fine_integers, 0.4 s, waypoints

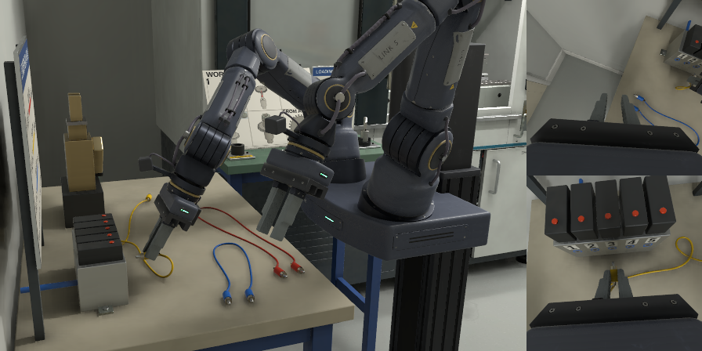R 601 162 905, 50 -1 -87, 0 -100 0, 12. L 447 381 1011, 48 15 -87, 29 -96 0, 25. Base. Camera 753 1159 1344, -34 -90 -28, -94 35 1
60135,16180,90469,30290,-39,8118,1204,44653,38122,101119,-29284,-4348,-7853,2515,0,0,0

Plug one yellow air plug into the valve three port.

61920,16068,90339,30293,-55,8220,3,44649,38109,101119,-29280,-4345,-7853,2515,6,19,2
